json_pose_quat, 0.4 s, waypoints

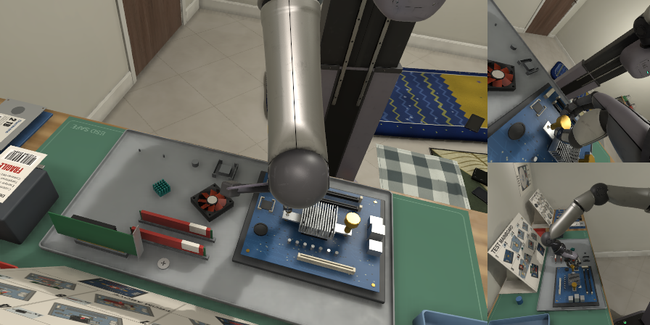R 460 -244 885, -4 7 -100, -96 26 5, 18, tips 12 23 104, 20 54 105, 5 55 105, -8 36 47. Base. Camera 832 -347 1361, -69 4 -73, 0 100 6
{"arm": {"position": [0.460, -0.244, 0.885], "rotation": [0.005, -0.607, 0.794, 0.038], "gripper": 0.018, "thumb": [0.012, 0.023, 0.104], "index": [0.020, 0.054, 0.105], "middle": [0.005, 0.055, 0.105], "ring": [-0.008, 0.036, 0.047]}, "base": [0.000, 0.000, 0.000]}

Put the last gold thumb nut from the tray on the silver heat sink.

{"arm": {"position": [0.458, -0.244, 0.883], "rotation": [0.001, -0.607, 0.795, 0.002], "gripper": 0.003, "thumb": [0.013, 0.034, 0.101], "index": [0.020, 0.049, 0.104], "middle": [0.005, 0.050, 0.103]}}
